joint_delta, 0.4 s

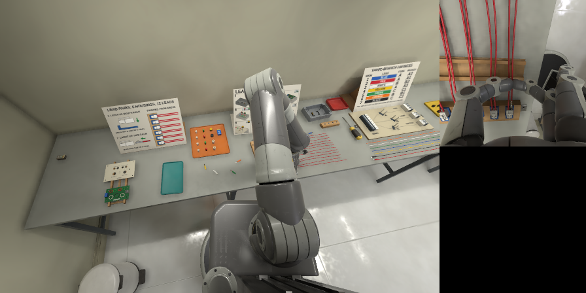R joints -8 70 -38 111 67 39 75, 452 -213 28, -7 -3 -100, -98 -19 8, 0, tips 0 -10 159, 30 101 174, 0 7 161, -30 94 176. Torso joints 912. Base. Camera 9 157 986, 53 0 -85, 1 -100 0

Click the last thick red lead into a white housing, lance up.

R492496504509509494501500t500517487i500507496m500473480r500500500
